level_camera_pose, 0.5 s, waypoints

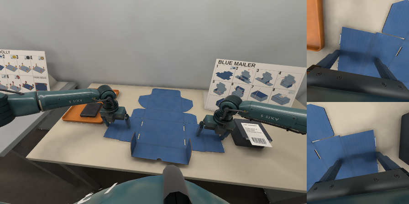R 278 512 320, -5 100 0, 99 5 -15, 107. L -187 512 383, 4 100 -1, 99 -4 -14, 107. Base. Camera 532, 0 67 74, 100 0 0
R569628330495600500599505485107 L453628346504600499599496486107 B500500500

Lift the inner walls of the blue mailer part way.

R560613331492600501599508486105 L463613344507600499599493486105
